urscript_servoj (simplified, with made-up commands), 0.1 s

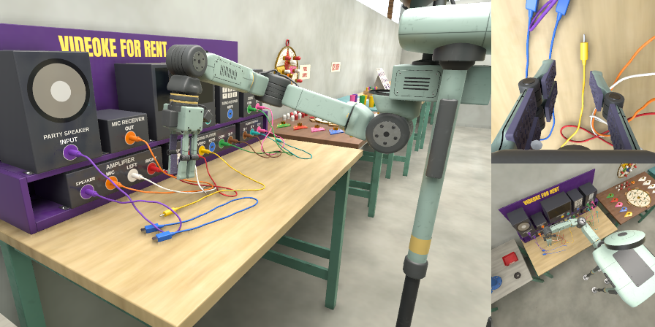R joints 0 104 -78 86 102 -94 9, 618 422 119, 3 15 -99, 99 -17 0, 38. Torso joints 561. Base. Camera 102 976 369, 49 -82 -31, -86 -52 1
servoj([-0.0050, 1.8191, -1.3602, 1.5035, 1.7824, -1.6412, 0.1523])
rq_move(175)
set_torso([0.561])
set_base([0.000, 0.000, 0.0000])

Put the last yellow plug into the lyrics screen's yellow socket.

servoj([-0.0260, 1.7755, -1.4028, 1.4585, 1.7448, -1.5950, 0.0574])
set_base([0.000, 0.000, -0.0001])
